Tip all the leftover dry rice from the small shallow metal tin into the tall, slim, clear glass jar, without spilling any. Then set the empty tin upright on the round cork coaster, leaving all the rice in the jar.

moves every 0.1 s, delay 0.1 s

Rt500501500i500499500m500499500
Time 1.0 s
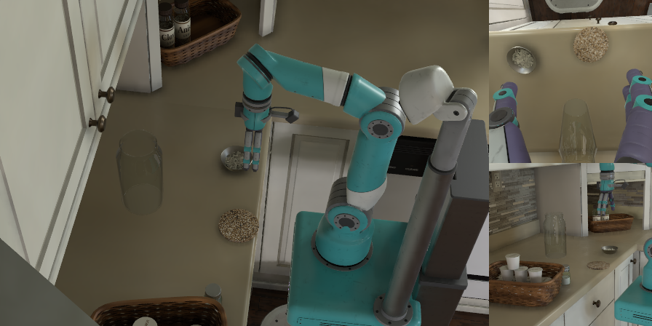C549 R521827549500600500490500401106t500437622i510562623m490562623e583785533

R500501501500502500500t500509500i500495500m500495500
R500502502500505500500t500505500
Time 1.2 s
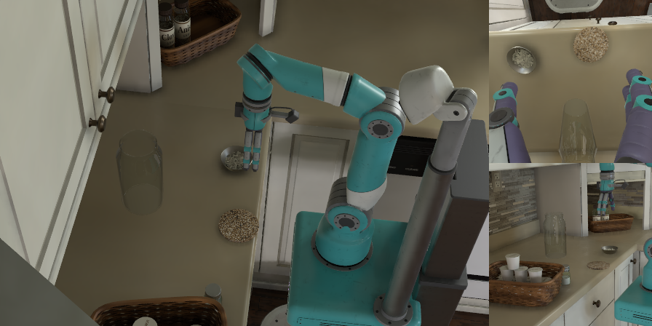C549 R521827549500600500489500401106t500439623i510561624m490561624e583785533

R499504505500510499500t500504500i500496500m500496500
R499507508500516499500t500503500i500496500m500496500
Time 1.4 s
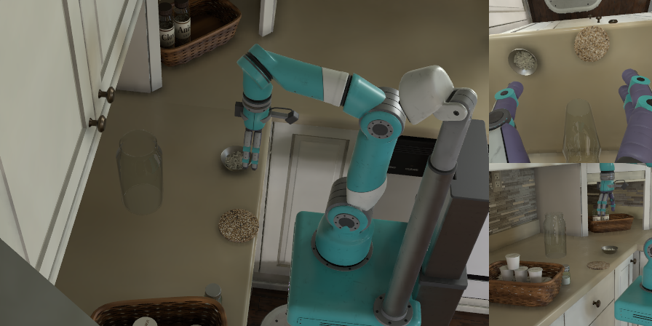C549 R521828550501600500482500402100t500443623i510557624m490557624e582784533

R499509511500523499500t500503500i500496500m500496500
R499511513499529499500
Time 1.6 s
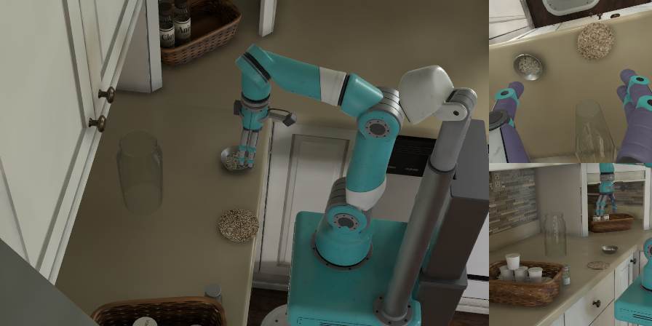C549 R520830552501600500465500406095t500445623i510555624m490555624e581784533

R498512513499531499500t500501500
R498512513499532499500t500511502i500492502m500492502
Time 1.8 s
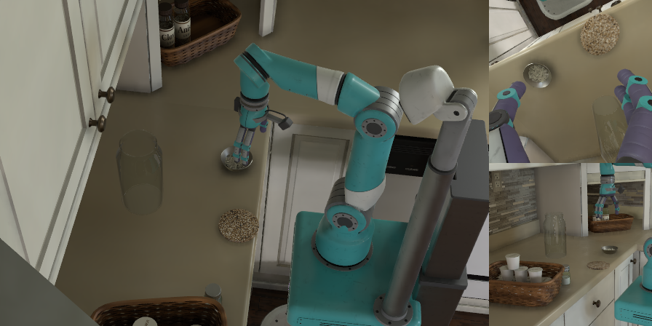C549 R520833555502600498444500417093t500446623i510553624m490553624e580784534

R499512513499532499500t500502500i500498500m500498500
R499512513499532499500t500510501i500492501m500492501
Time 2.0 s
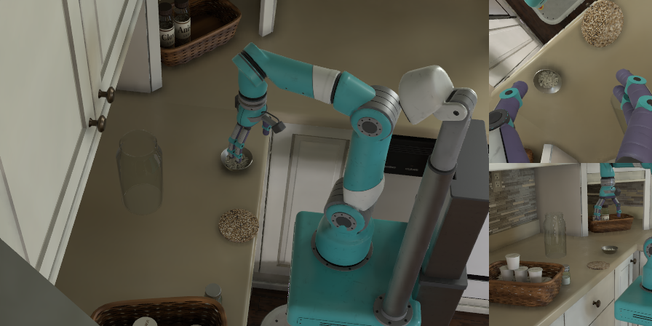C549 R519835558502600497426500433084t500451624i510550625m490550625e578784534

R498512513499532499500t500499499i500500499m500500499
R499512513499532499500t500495499i500504499m500504499
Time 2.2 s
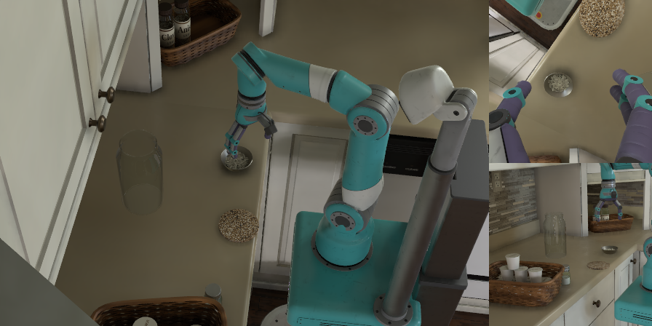C549 R519838561502600495412500453079t500453624i510547624m490547624e577784535

R499512513498532499500
R499511513498532500500
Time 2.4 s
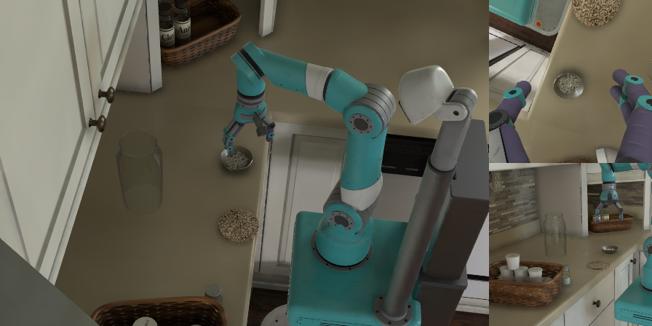C549 R519841564502600493403500475089t500448623i510551624m490551624e575784536

R499511513499532500500
R499511512499532500500
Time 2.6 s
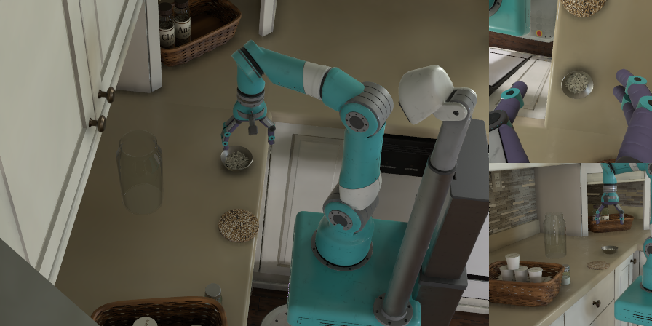C549 R518843567500600492400500500091t500447623i510552623m490552623e574784536

R499511512499532501500
R499510513499532501500
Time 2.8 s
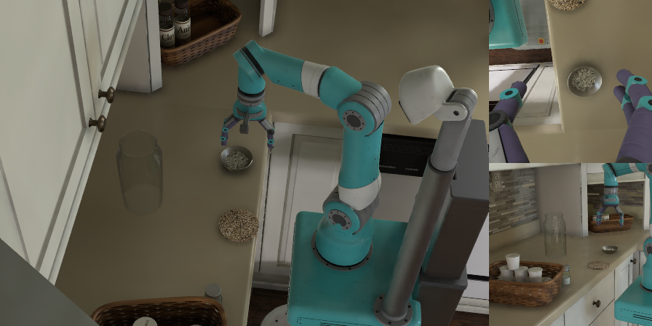C549 R518846569498600491403500524092t500446623i510553623m490553623e573784537

R499510513498532501500
R499511513498532501500
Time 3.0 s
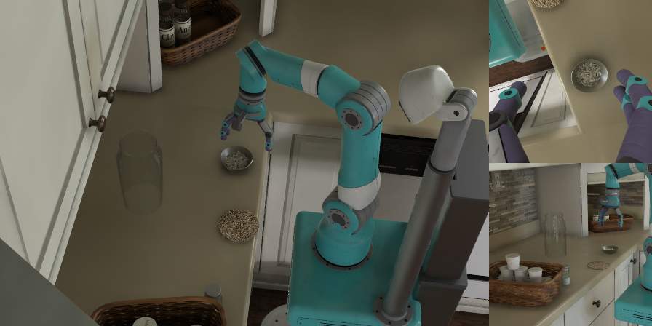C549 R517848572495599490411500546092t500446623i510553623m490553623e572784538

R499511512499532501500
R500510512499532501500
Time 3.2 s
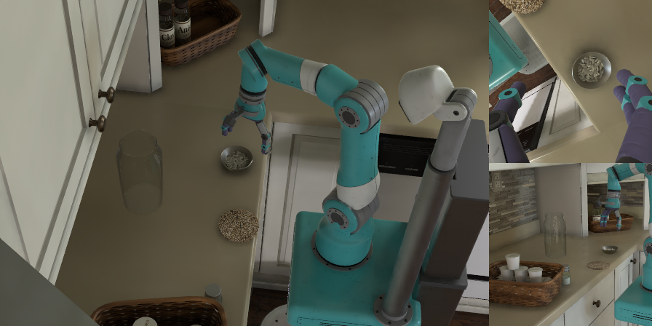C549 R517850575492599491425500567092t500446623i510553623m490553623e572785539

R499511512499531501500
R499511512500532501500
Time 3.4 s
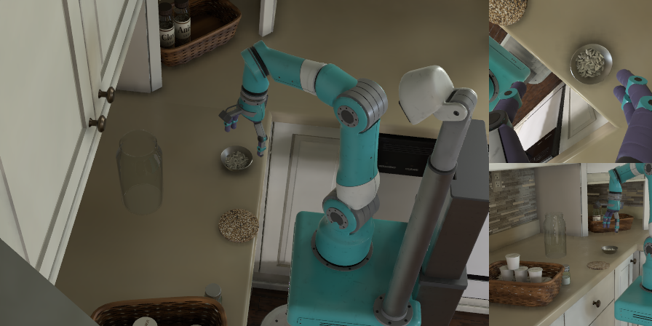C549 R517853577489599492443501582092t500446623i510553623m490553623e571785539

R499512511500532502500
R499512511500532502500
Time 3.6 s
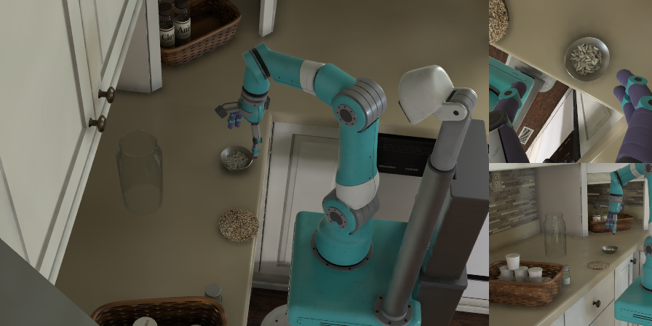C549 R516855580487599495465500594092t500446623i510553623m490553623e571785540

R499513510500531502500
R498513509500530502500
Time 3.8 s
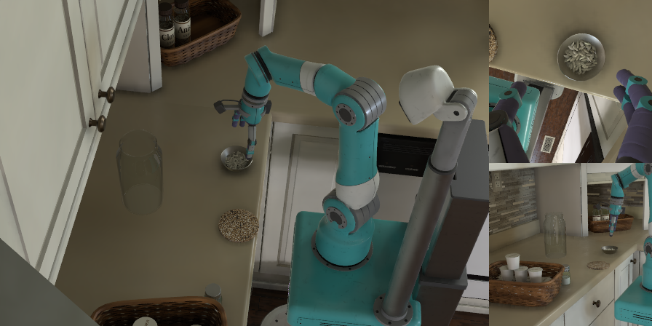C549 R516858582485599498488500599092t500446623i510553623m490553623e571785540

R498512506500526501500
R498511504500521501500
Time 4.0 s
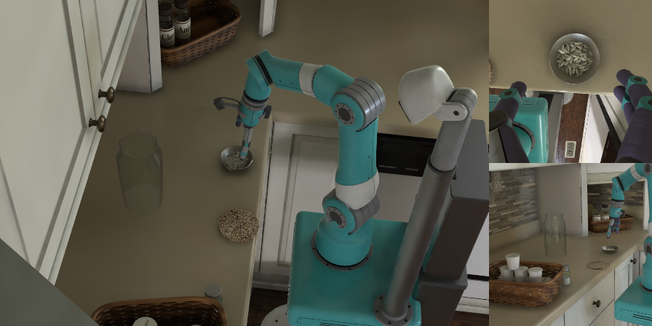C549 R516861584484599501508500600092t500446623i510553623m490553623e570785541

R499508502500515501500
R500505500501509501500
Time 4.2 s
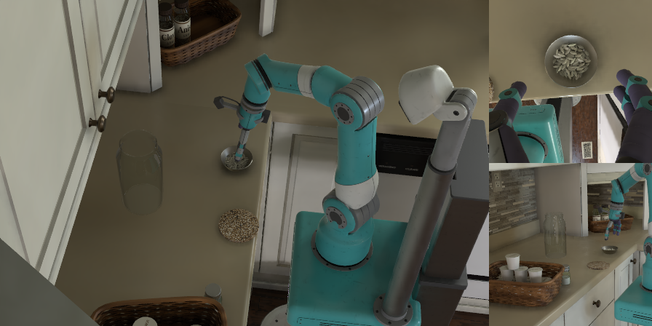C549 R515863584483599503520501598092t500446623i510553623m490553623e570785541

R499503500501505500500
hold
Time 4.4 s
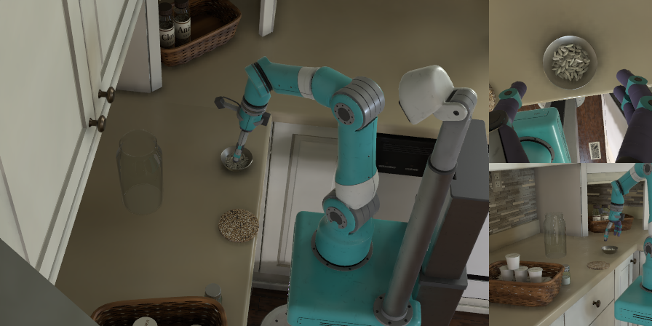C549 R515864584483598504524500597092t500446623i510553623m490553623e570785541

hold
hold
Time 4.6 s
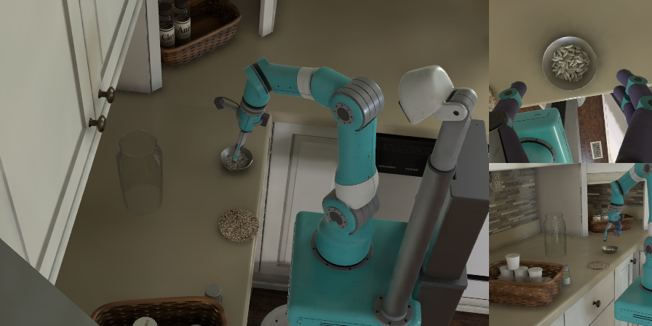C549 R515864584483598504525500597092t500446623i510553623m490553623e570785541

R500504500
R499509500
